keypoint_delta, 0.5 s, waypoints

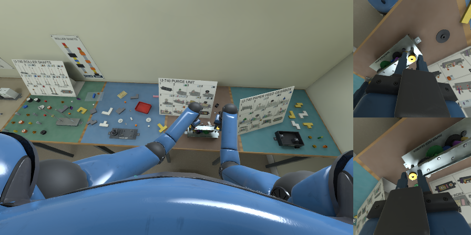R 288 810 379, 0 100 0, -93 0 38, 29. L 99 810 390, 0 100 0, -63 0 78, 29. Base. Camera 1726, 0 87 50, 100 0 0

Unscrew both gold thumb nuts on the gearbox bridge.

R499500499478500476524500527 L500500499532500512468500490 B500500500
